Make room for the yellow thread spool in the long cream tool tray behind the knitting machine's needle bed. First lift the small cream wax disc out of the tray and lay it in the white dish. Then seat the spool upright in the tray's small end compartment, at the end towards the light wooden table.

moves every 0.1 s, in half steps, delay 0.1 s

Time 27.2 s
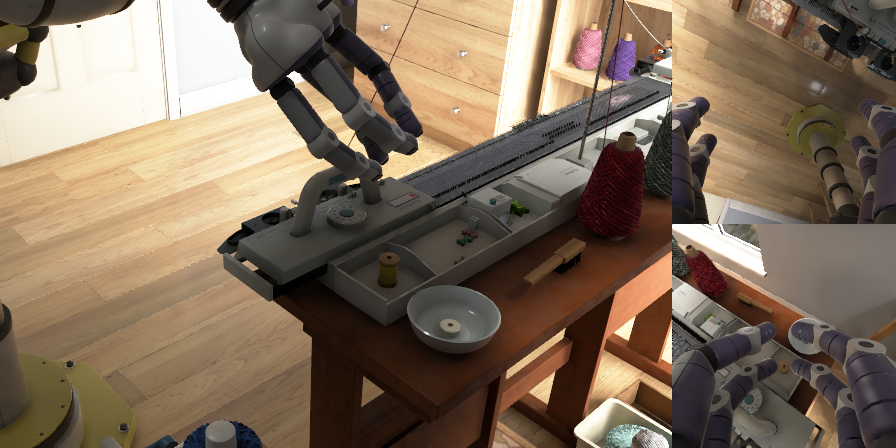C531 R514611479570569485479500402020t529477734i529523735m471523735r471477734e372549408 L484600584500600500462500407202t529617735i529383735m471383735r471617735e448511697

hold
hold
hold
hold
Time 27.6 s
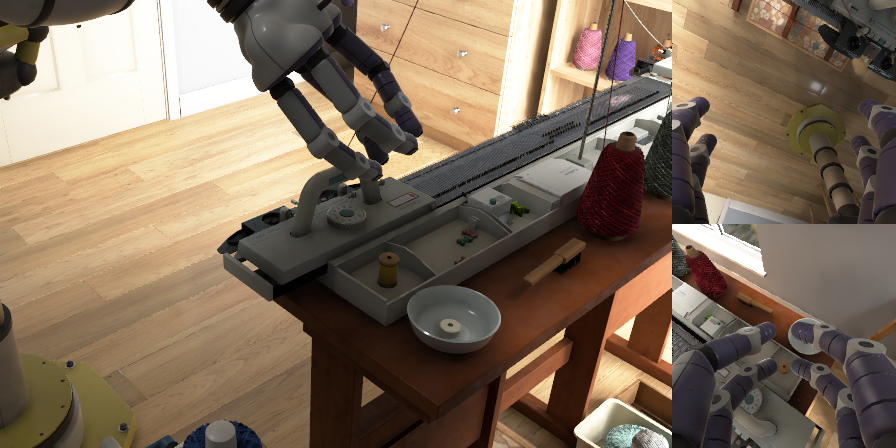C531 R514611479570569485479500402020t529477734i529523735m471523735r471477734e372549408 L484600584500600500462500407202t529617735i529383735m471383735r471617735e448511697

hold
hold
hold
hold
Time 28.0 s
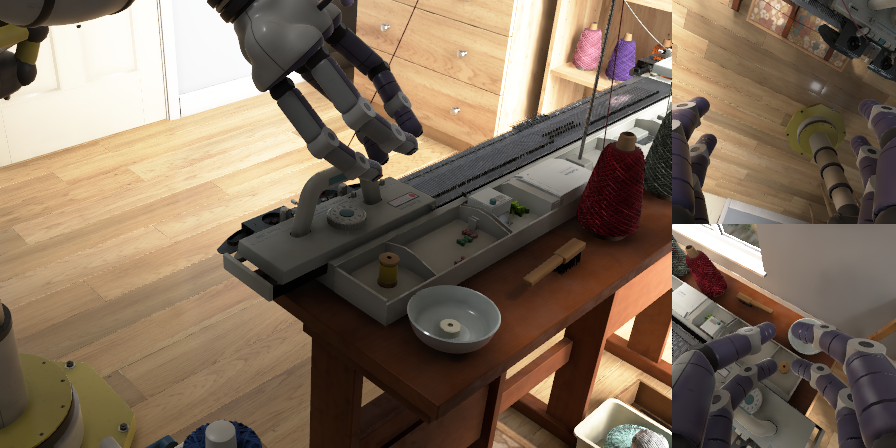C531 R514611479570569485479500402020t529477734i529523735m471523735r471477734e372549408 L484600584500600500462500407202t529617735i529383735m471383735r471617735e448511697

done
